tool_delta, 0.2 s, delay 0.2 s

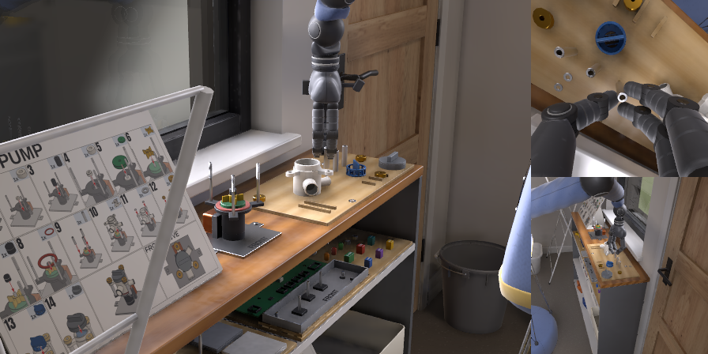R 130 492 1686, 0 100 0, -1 0 -100, 1, tips 0 -12 176, 15 15 179, -15 8 177. Camera 1427, 0 32 95, 100 0 0

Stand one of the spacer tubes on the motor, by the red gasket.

R500500493500500500499t500504499i500495498m500501500
